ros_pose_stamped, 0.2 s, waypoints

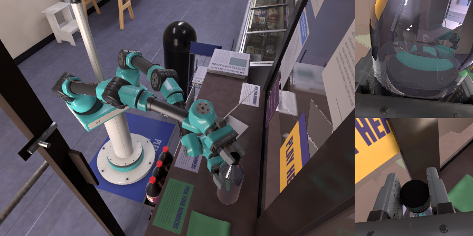R 985 -3 1203, 97 -14 -21, -16 -99 -4, 34. L 1001 -3 1059, 92 -37 9, -37 -93 -6, 79. Camera 1132 -396 1801, -49 46 -74, 67 74 1
right_pose: {position: {x: 0.9851, y: -0.0028, z: 1.2030}, orientation: {x: 0.773, y: -0.075, z: 0.629, w: 0.033}}
right_gripper: {position: 0.0344}
left_pose: {position: {x: 1.0013, y: -0.0026, z: 1.0594}, orientation: {x: 0.659, y: -0.148, z: 0.728, w: 0.120}}
left_gripper: {position: 0.0792}

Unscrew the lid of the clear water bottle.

right_pose: {position: {x: 0.9849, y: -0.0027, z: 1.2028}, orientation: {x: 0.774, y: 0.011, z: 0.633, w: -0.019}}
right_gripper: {position: 0.0000}
left_pose: {position: {x: 1.0018, y: -0.0027, z: 1.0605}, orientation: {x: 0.658, y: -0.150, z: 0.728, w: 0.118}}
left_gripper: {position: 0.0696}
